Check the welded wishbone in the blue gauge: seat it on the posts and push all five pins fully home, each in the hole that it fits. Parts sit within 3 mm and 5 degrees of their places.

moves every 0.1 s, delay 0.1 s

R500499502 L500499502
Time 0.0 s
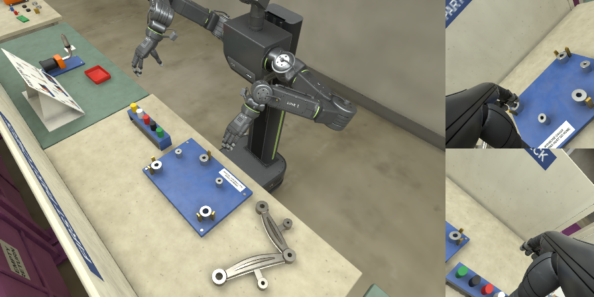C550 R428653487500600500420500440080t513490603i518589604m503590605r489590602l476588586e436620577 L508685424500600500580500560081t513510603i518411604m503410605r489410602l476412586e599664434

B500502500
B500506500
B500511499
L502500499 B499517498
B499522498
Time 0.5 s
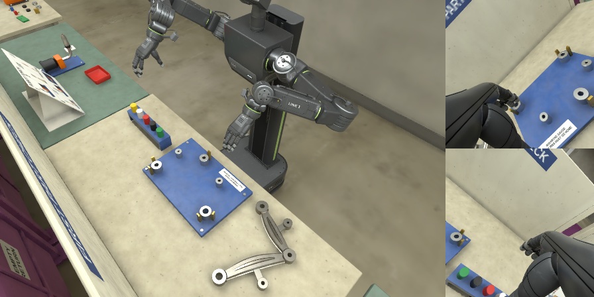C550 R430653485500600500420500440080t513490603i518589604m503590605r489590602l476588586e439620573 L510685421500600500580500560081t513510603i518411604m503410605r489410602l476412586e601664430

B499528498
B499533498
B498538497
B498542497
B498547496
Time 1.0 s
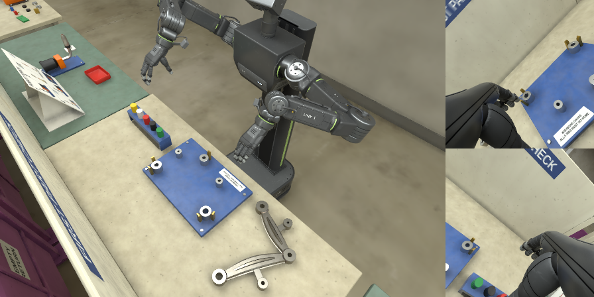C550 R440653473500600500420500441080t513490603i518589604m503590605r489590602l476588586e448620563 L519685408500600500580500560081t513510603i518411604m503410605r489410602l476412586e609664419

B498551496
B498554496
B498557496
B498560495
B498562495
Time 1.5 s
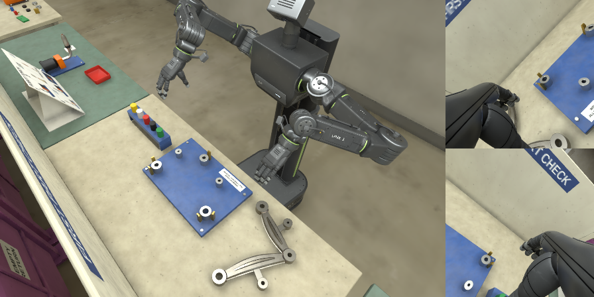C550 R459652449500600500419500442080t513490603i518589604m503590605r489590602l476588586e470620538 L537685383500600500581500558081t513510603i518411604m503410605r489410602l476412586e629664390

B498563495
R501500501 B498565495
B497566495
B497566495
B497565495
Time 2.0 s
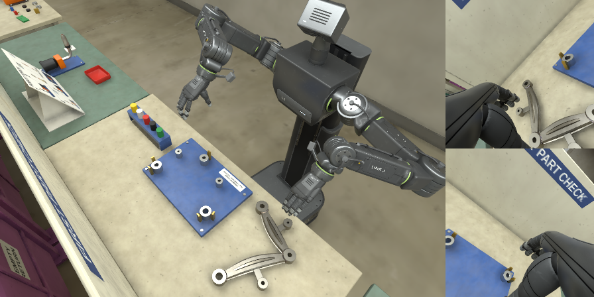C550 R480653423500600500417500444080t513490603i518589604m503590605r489590602l476588586e492620512 L557685356500600500582500557081t513510603i518411604m503410605r489410602l476412586e648664361

B498565495
B498564496
B498562496
B498559495
B498557495
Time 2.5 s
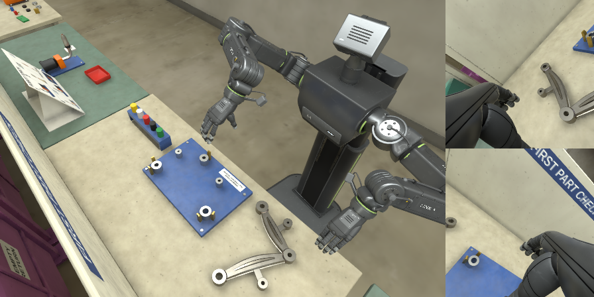C550 R500653397500600501416500445080t513490603i518589604m503590605r489590602l476588586e513620486 L575685328500600500583500555081t513510603i518411604m503410605r489410602l476412586e666664332

R500499503 B498554496
B498551496
B498547497
B498542497
B498537497
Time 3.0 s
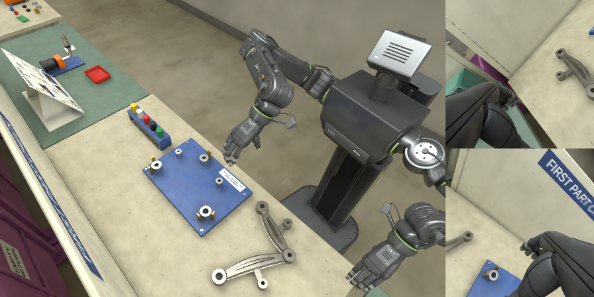C550 R515652376500600501416500446080t513490603i518589604m503590605r489590602l476588586e529620465 L589685307500600500584500554081t513510603i518411604m503410605r489410602l476412586e680664309

B499533497
B499528498
B499522498
B499517499
B500512499
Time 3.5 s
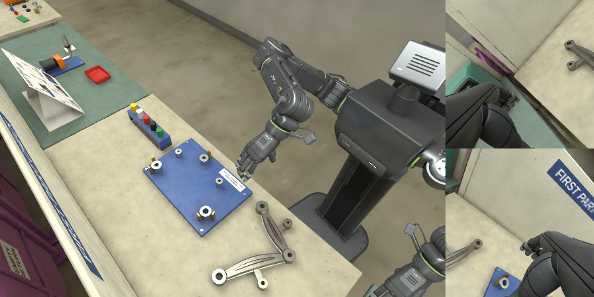C550 R522653366500600500415500447080t513490603i518589604m503590605r489590602l476588586e538620455 L596685296500600500585500553081t513510603i518411604m503410605r489410602l476412586e687664297

B500506500
hold
hold
hold
hold
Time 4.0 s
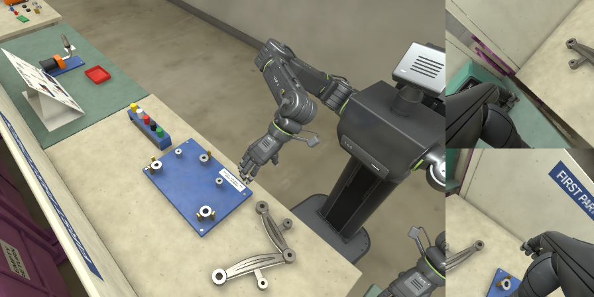C550 R523653365500600500415500447080t513490603i518589604m503590605r489590602l476588586e538620453 L596685295500600500585500553081t513510603i518411604m503410605r489410602l476412586e688664296

hold
hold
hold
hold
R502505502t500503501i500497501m500497500r500497500l500498501e502497501 L493502504500502500500t500497501i500503501m500503500r500503500l500502501
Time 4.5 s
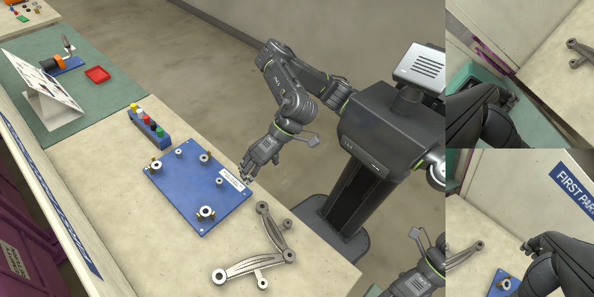C550 R523653365500600500415500447080t513490603i518589604m503590605r489590602l476588586e538620453 L597685295500600500585500553081t513510603i518411604m503410605r489410602l476412586e688664296

R503512502500501500500t500509501i500491501m500491500r500491500l500494503e504494502 L485506506500503500500t500492501i500509501m500509500r500509500l500506503e483507494
R505523503500502500500t500512501i500488501m500488500r500488500l500492504e507490503 L471511509500506500500t500488501i500512501m500512500r500512500l500508504e470511490
R507531503t500512500i500489500m500488500r500488500e508488502 L460516513500508500500t500488500i500512500m500512500r500512500e460513489
R509541504500503500500t500509501i500497500m500498500r500495500l501495502e507491500 L450520516500510500500t500497500i500501500m500501500r500506500l501505502e452512489
R510547505500504500500t500501500m500499500l501495502e502498497 L444522518499511500500t500484500i500507500m500505500r500505500l501507502e448507491
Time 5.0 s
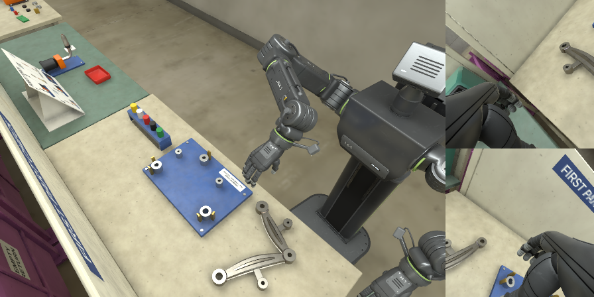C550 R525661365500600500414500449060t513503605i518575606m503576605r490576602l476580590e540617454 L586689297500600501588499547060t513497605i518425606m503424605r490424602l476420590e680667293

R511551506499504500500t500505500i500498500m500498500r500499500e496505495 L441523519499512501500t500496500i500504500m500505500e447501493
R512553505499504500500t501518498i500490500m500494500l500498501e493510492 L440523520499513501500t500488499i500505500m500504500l500503501e446501496
R512554505500504500500t500500499i500498500m500497500e491513489 L440524520499513501500t500504500i500500499m500502500r500501500e445505500
R512554505500504499500t500494500r500499500e491516486 L440524520500513501500t500504500
R512554505500503499500m500501500e491517485 L440524519500512501500i500499500
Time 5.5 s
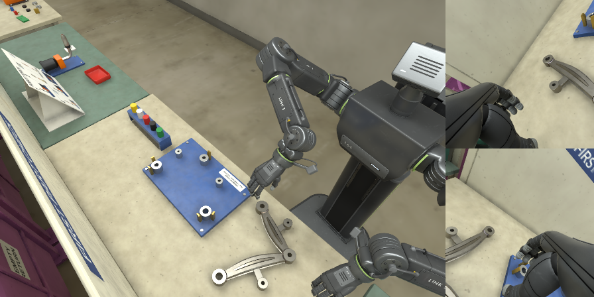C550 R529685367500600500411500454051t513509604i518572606m503573605r490575602l477576592e539620450 L559700305501600500596499528050t513491605i518429605m503428605r490427602l477426592e652670291

R512554505500503500500 L441524519500512501500
R512554505500504500500 L442525518499513501500
R512553505499504500500 L445525517499514502500
R513553504499504500500e491525478 L454527515500512502500
R512552504499504500500e492526478 L464528513500509501500
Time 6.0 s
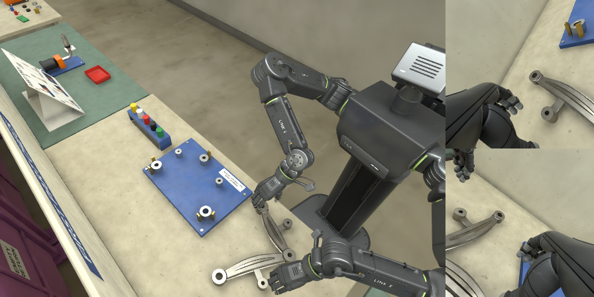C550 R534708368500600500409500459056t513505605i518573606m503574605r490574602l477575592e535629443 L535711312501600500600499510052t513493605i518428605m503428605r490428602l477426592e631676297

R512547504500503500500e494526478 L474531510
R510541504500503500500e495525481 L481534507
R508531503 L489532504
R506522502 L494527502
R504512502 L498516501
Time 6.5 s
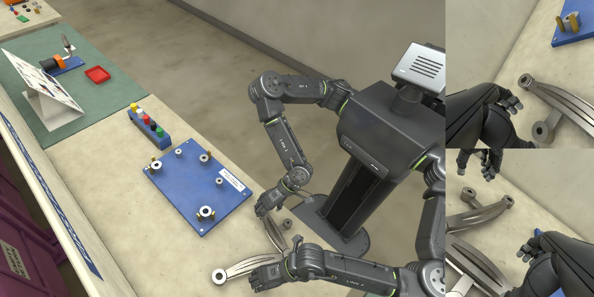C550 R538724369500600500407500463056t513505605i518573606m503574605r490574602l477575592e533637436 L527723315501600500600499505052t513493605i518428605m503428605r490428602l477426592e624680301

hold
L501502501
hold
hold
hold
hold
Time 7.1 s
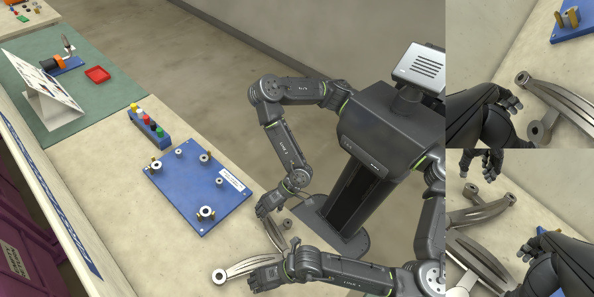C550 R538726369500600499407500463056t513505605i518573606m503574605r490574602l477575592e533639435 L526726315500600500600500506052t513493605i518428605m503428605r490428602l477426592e623682302

hold
L502498501
R501499501
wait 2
R501507501500501500500 L500507502
R500515501 L500514502
R500522501 L500522502
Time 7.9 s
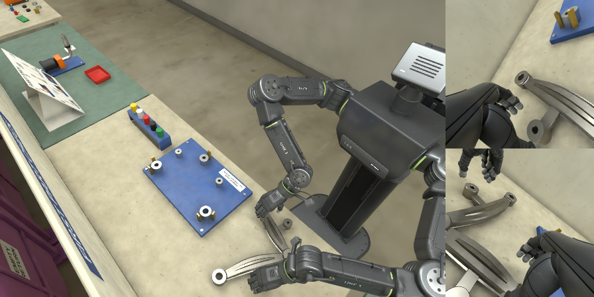C550 R538727369500600499407500463056t513505605i518573606m503574605r490574602l477575592e533640435 L527727315500600500600500506052t513493605i518428605m503428605r490428602l477426592e624683302

R501524501 L501525501
R501524501500500500500e499516491 L501524501500500501500
R501522501 L501522501
R501517501 L501517501
R501512501 L501513501
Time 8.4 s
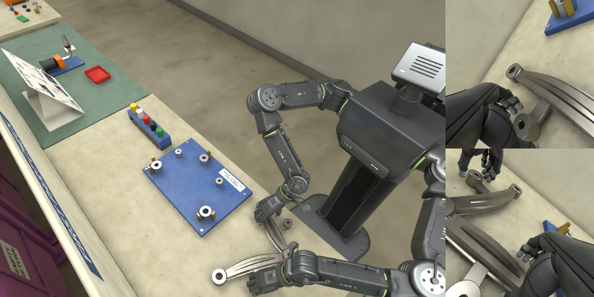C550 R538737370500600500407500464056t513505605i518573606m503574605r490574602l477575592e532646432 L526736315500600500600500506052t513493605i518428605m503428605r490428602l477426592e624687304

R501507501
hold
L501500501
hold
hold
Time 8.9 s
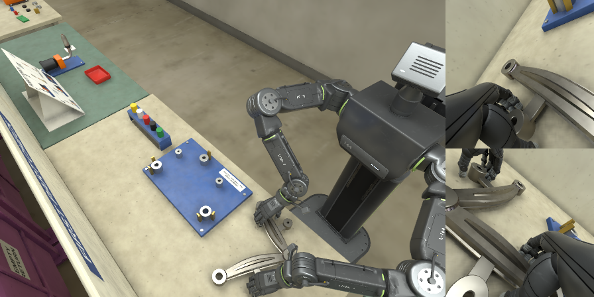C550 R538740370500600500407500464056t513505605i518573606m503574605r490574602l477575592e532649431 L526740315500600500600500506052t513493605i518428605m503428605r490428602l477426592e624689304

R500500501t500504500i500496500m500494500r500495500l500495500 Lt500496500i500505500m500505500r500505500l500505500
Rt500510500i500490500m500489500r500489500l500489500
Rt500511500i500490500m500488500r500488500l500489500 Lt500496500i500505500m500505500r500505500l500504500
Rt500510500i500490500m500493500r500495500l500497500 Lt500496500i500505500m500505500r500505500l500504500
Rt500503500i500501500m500498500r500495500l500496500 Lt500496500i500505500m500505500r500505500l500504500
Rt500500499i500498500r500496500l500496500 Lt500496500i500505500m500505500r500505500l500504500
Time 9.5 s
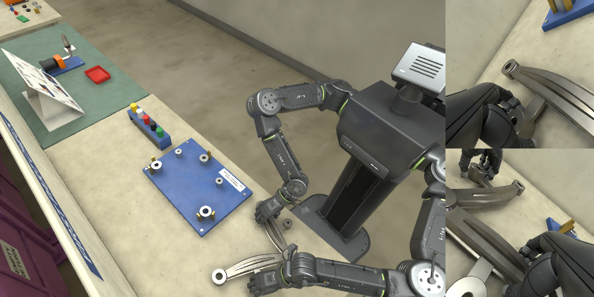C550 R538740370500600500407500464037t513515605i518566606m503564605r490563602l477565592e532649431 L526740315500600500600500506040t513488605i518435605m504435605r490435602l477433592e624689304

Rt500510498i500492499m500496499r500496500 Lt500496500i500506500m500505500r500505500l500504500
Rt501520495i499486497m500493498r500497499 Lt500495500i500505500m500505500r500505500l500504500
Rt502527492i499482496m500491498r500495499 Lt500495500i500506500m500505500r500505500l500504500
Lt500495500i500501500m500500499r500505500l500504500
Rt503527491i500482496m500491498l500498500 Lt500498499i500502499m500501499r500506500l500506500
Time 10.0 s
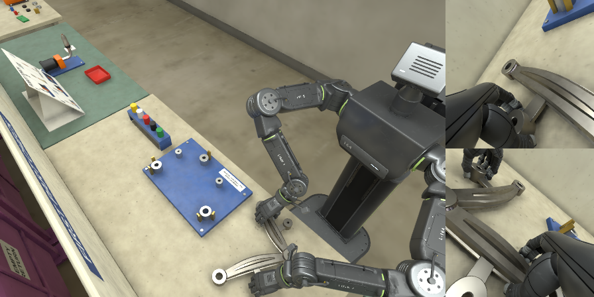C550 R538740370500600500407500464033t513517604i517565605m503562605r489560602l477560592e532649431 L526740315500600500600500506029t513483605i518441606m504440606r490444602l477440592e624689304

Lt501488497i500507498m500504499r500504500l500505500
Lt502478493i500513496m500508498
Lt502472490i499517495m500510497
R501497501t502525493i500484497 L501497501t502473491
R501493501 L500493501l500501500
R501485501t501523493m501492498 L500485500
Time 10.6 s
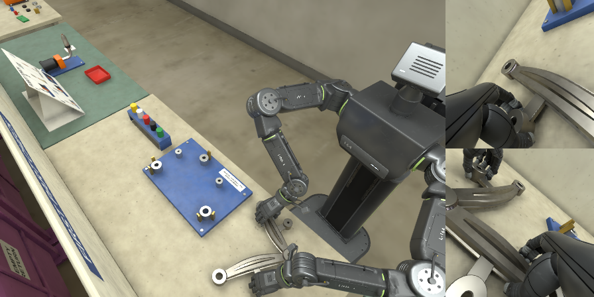C550 R538740370500600500407500463033t513518604i518564605m503562605r489560602l477559592e532649431 L526740315500600500600500506026t513480604i518442605m503441605r490447602l477445592e624689304

R501475501t501522494i499485497m501493498 L501475501
R502466502t500520495i499487498e503476508 L501464501
R502456502t500519495i499486497e505471510 L502456501
R501454503e505470514 L501453502500499500500
R499455505500498500500m500494498e504473519 L502454504500498500500
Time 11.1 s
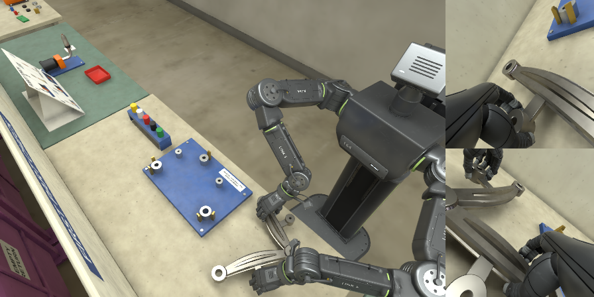C550 R538727370500600500407500464033t513517604i518564605m504562605r489560602l477559592e533639435 L526727315500600500600500506026t513480604i518442605m503441605r490447602l477446592e624683302

R494465508500494500500e502479523 L505462506499494500500
R488476510500488501500t500521494m500493498e497490530 L511474505499488500500
R482486510500483501500e492503536 L515484505499482501500
R478491509499479501500t500522494i500485497e490513541 L518490506500479501500
R476493508499478500500e490518543 L519492507500477501500
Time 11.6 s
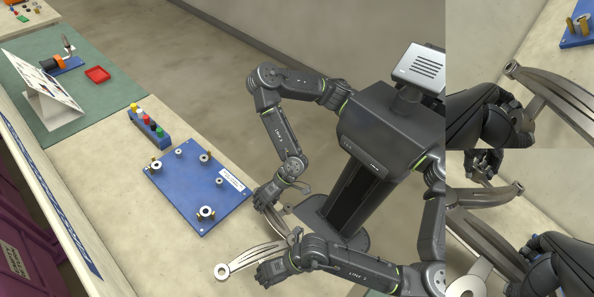C550 R533717373500600500415500448033t513517604i518564605m503562605r489560602l477559592e531636448 L530717317500600500597500523026t512480604i518442605m503441605r490447602l477446592e626680300

R475494507499477500500e493516538 L520492508500477500500e503494497
R475494505500477501500e496513531 L520493510500477500500e500488497
R476494503499477501500e497513526 L520493511499477500500e497484498
R476494501499477501500e498512521 L519493513500477500500e493477499
R476494500499477500500e498510516 L518493514500477500500e488463499
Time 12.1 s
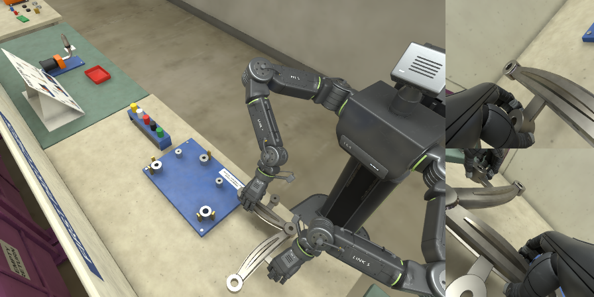C550 R522716374501600501437501423033t513517604i518564605m503562605r489560602l477559592e529641462 L538716321500600500584500554026t512480604i517442605m503440605r490447602l477446592e627675299

R476494499499477501500e498512511 L517494516500477500500e484448503
R477494497499477501500e499508507 L517494517500477500500e480438509
R478495495499477501500 L517494517499476500500e476436516
R478495493499477501500t500521494i499487497r501496499 L516494517499476499500e475438522
R479494491499477501500 L515494517499476499500e473444528
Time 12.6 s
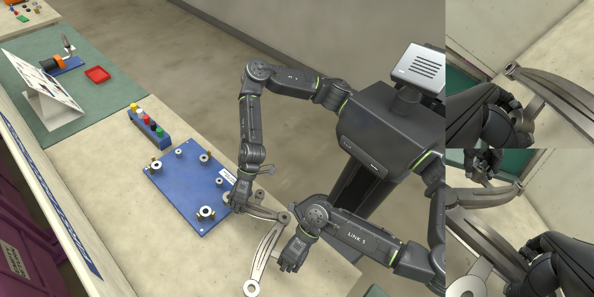C550 R512715372501600501466501406033t513517604i518564605m503562605r489560602l477559592e528645464 L545715328500600500562500579026t512480604i517442605m503440606r490447602l477446592e619652302

R480495490499477501500 L514494518500476499500e473451532
R481495489499477501500 L513494519499476500500e474457535
R483496488499477501500 L512495520499477500500e475463537
R486496489498478500500t500522494i500486497 L511495519499478500500e477470537
R489496489498481500500 L509496518499481500500e480477533
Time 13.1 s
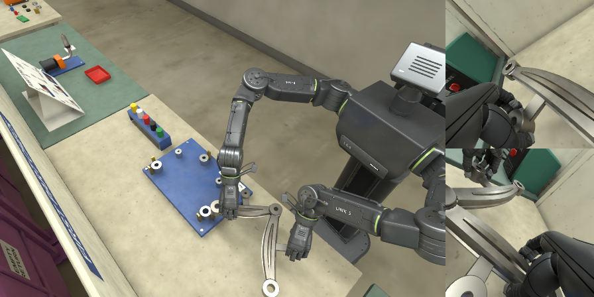C550 R504715368500600501496501400033t513517604i518564605m503562605r490560602l477559592e527651460 L549715335500600500535500594026t512480604i518442605m503440606r490447602l477446592e611637313

R491497491499484500500 L507496515499484500500e483484529
R493497492499487501500 L506496513500487500500e487489523
R496497494500490501500 L505497509500490500500e490494517
Le494497510
L503497502
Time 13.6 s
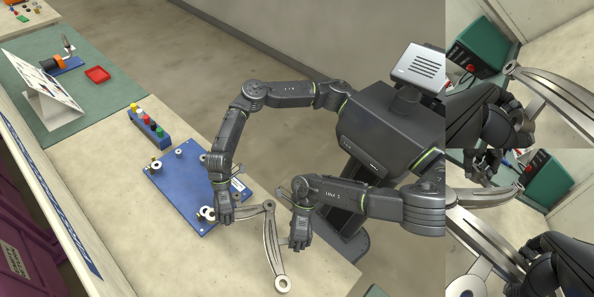C550 R500715364501600500517500401033t513517604i518564605m504562605r490560602l477559592e526659452 L551714341500600499514501599026t513480604i518442605m503441606r490447602l477446592e604629325

hold
hold
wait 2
B501495500
B502487500
R500497503 B504477500
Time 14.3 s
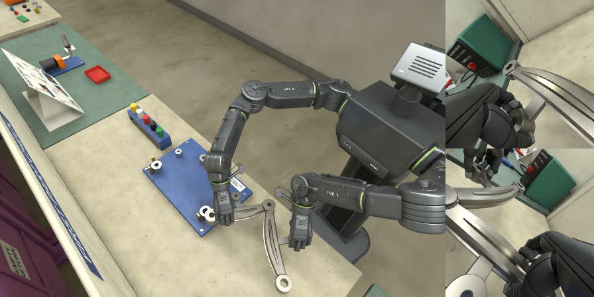C550 R499714364500600500518500402033t513517604i518564605m504562605r490560602l477559592e524659454 L550714342500600500514501599026t512480604i518442605m503441606r490447602l477446592e602629327

B505468500
B506460500
B508454500
B509448500
Lt503474491m501511496 B509443500
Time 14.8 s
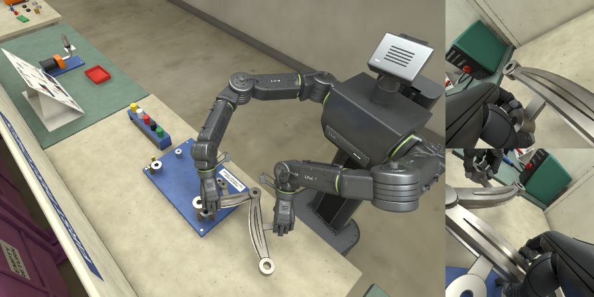C550 R487715378500600500518500402033t513517604i518564605m504562605r490560602l477559592e513659466 L538714356500600499514501599026t513480604i518442605m503441606r490447602l477446592e591629340

B509439501
B510437500
B510437500
B510439500
B510441500
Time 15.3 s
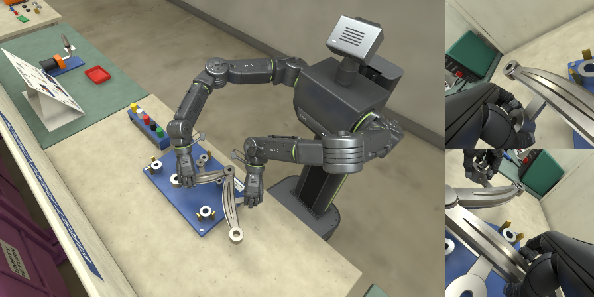C550 R462715406501600500518500402033t513517604i518564605m504562605r490560602l477559592e487659497 L513714384500600499514501599026t513480604i518442605m503441605r490447602l477446592e564629370

B509445500
B508451501
B507457501
B506464500
B504473500
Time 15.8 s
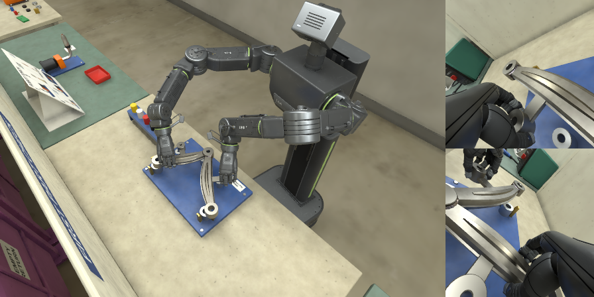C550 R444715427501600500518500402033t513517604i518564605m504562605r490560602l477559592e469659516 L495714405500600499514501599026t513480604i518442605m503441605r490447602l477446592e547629390

B503482500
B502491500
L504497498
hold
hold
